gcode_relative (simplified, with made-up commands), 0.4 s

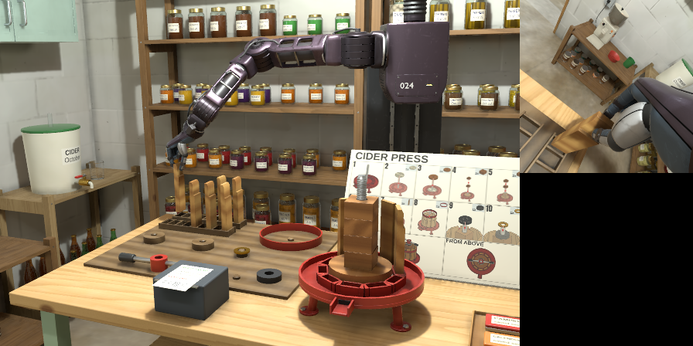R 70 -706 178, -1 -1 -100, -33 -94 2, 2, tips 12 28 104, 14 48 105, 5 38 53, -8 35 48, -18 34 43. Base. Camera 1730 -333 526, -97 -7 -22, -7 100 -2

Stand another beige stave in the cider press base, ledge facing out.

G91 G1 X2.1 Y2.2 Z15.0 A0.1 B-0.1 C1.0 S0.0
